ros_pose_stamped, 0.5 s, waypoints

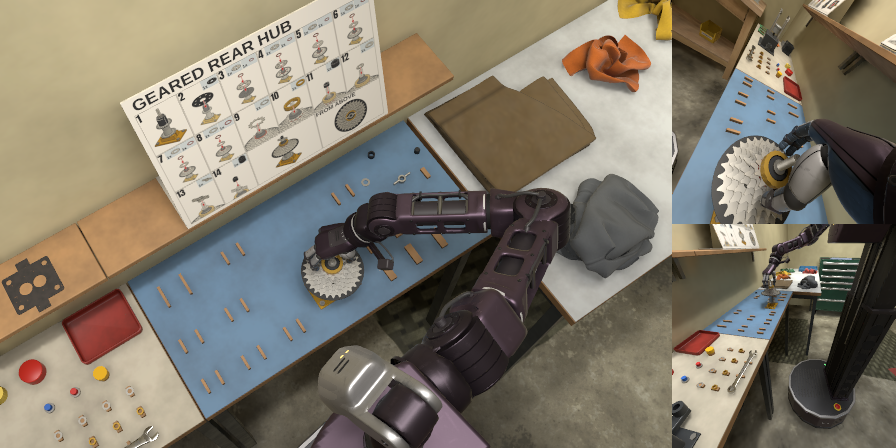R 390 -208 936, 0 0 -100, 59 81 0, 53, tips 11 6 104, 20 72 105, 5 72 105, -8 33 52, -18 33 48. Base. Camera 14 114 2256, 30 -26 -92, -67 -74 -1
pose: {position: {x: 0.3903, y: -0.2079, z: 0.9357}, orientation: {x: 0.311, y: 0.950, z: -0.001, w: 0.000}}
gripper: {position: 0.0532}
thumb: {thumb_x: 0.0111, thumb_y: 0.0060, thumb_z: 0.1042}
index: {index_x: 0.0204, index_y: 0.0717, index_z: 0.1052}
middle: {middle_x: 0.0052, middle_y: 0.0718, middle_z: 0.1052}
ring: {ring_x: -0.0082, ring_y: 0.0329, ring_z: 0.0525}
little: {little_x: -0.0180, little_y: 0.0328, little_z: 0.0478}
base: {forward: 0.0000, left: 0.0000, turn_left: 0.000}

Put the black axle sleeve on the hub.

pose: {position: {x: 0.3906, y: -0.2078, z: 0.9961}, orientation: {x: 0.311, y: 0.950, z: -0.001, w: 0.000}}
gripper: {position: 0.0509}
thumb: {thumb_x: 0.0126, thumb_y: 0.0076, thumb_z: 0.1040}
index: {index_x: 0.0201, index_y: 0.0709, index_z: 0.1052}
middle: {middle_x: 0.0053, middle_y: 0.0708, middle_z: 0.1052}
ring: {ring_x: -0.0082, ring_y: 0.0341, ring_z: 0.0557}
little: {little_x: -0.0179, little_y: 0.0328, little_z: 0.0496}
